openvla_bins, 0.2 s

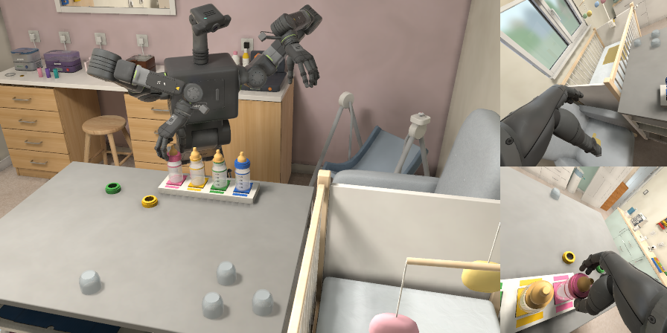R -269 -46 1585, 2 88 48, -78 31 -55, 56, tips 9 11 124, 25 81 125, 6 83 125, -10 42 57, -22 41 51. L 176 -302 1615, 10 94 33, -47 -25 85, 96, tips 15 12 123, 21 -106 124, 4 -106 125, -13 -107 122, -28 -104 102. Base. Camera 848, -2 -88 -47

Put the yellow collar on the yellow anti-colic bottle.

131 119 108 127 106 117 199 130 125 128 127 131 128 128 132 128 128 126 129 128 128 132 128 128 128 128 128 128 255 128 128 128 128 128 128 128 128 128 128 128 128 128 128 128 128 128 128
